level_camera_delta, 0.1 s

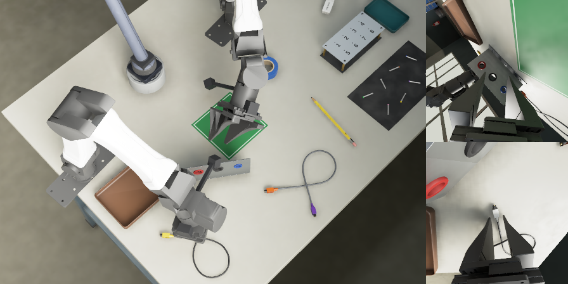R -63 1468 526, 17 98 -2, 94 -17 -30, 25. L -31 1420 698, -33 52 -79, 78 62 9, 45. Camera 1482, -3 90 44, 100 3 0

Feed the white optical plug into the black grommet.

R499499501500500501500 L500500500500500500500
